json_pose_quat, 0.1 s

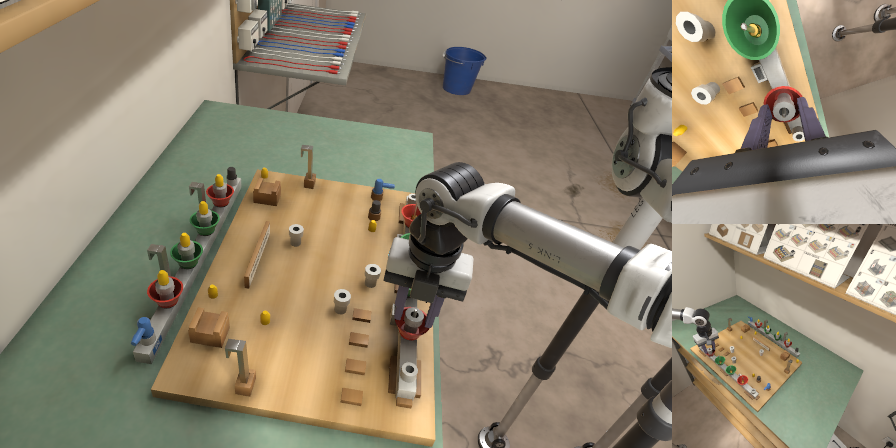R 539 141 96, 0 0 -100, -99 13 0, 36. Base. Camera 638 628 652, 5 -77 -64, -99 -14 9
{"arm": {"position": [0.539, 0.141, 0.096], "rotation": [0.000, 0.660, -0.751, -0.001], "gripper": 0.036}, "base": [0.000, 0.000, 0.000]}

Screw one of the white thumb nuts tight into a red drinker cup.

{"arm": {"rotation": [0.000, 0.824, -0.566, -0.001]}}
